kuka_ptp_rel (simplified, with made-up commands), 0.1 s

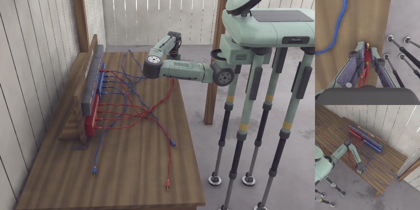R joints -7 97 82 125 -100 -92 -31, 443 -325 21, 0 -2 -100, -100 -4 0, 12. Torso joints 577. Base. Camera 644 1397 938, -5 -83 -56, -100 5 1

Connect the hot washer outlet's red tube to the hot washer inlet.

PTP_REL {A1 0.45, A2 0.22, A3 -0.55, A4 -0.99, A5 -0.47, A6 -0.51, A7 1.08}
GRIP(0.3)
